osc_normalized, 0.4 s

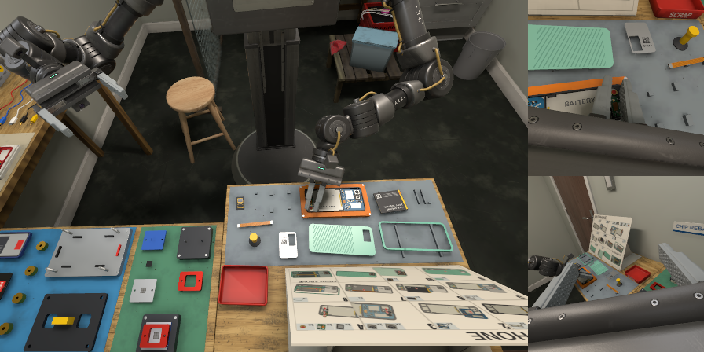R 498 -366 345, 65 76 -7, 76 -65 2, 110. L 587 61 32, 71 -30 -63, -39 -92 0, 13. Camera 874 -42 675, -52 -3 -85, 5 100 -6

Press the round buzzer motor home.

[0.000, 0.000, 0.000, 0.000, 0.000, 0.000, -1.00, 0.002, -0.001, 0.022, 0.000, 0.000, 0.000, 0.77]
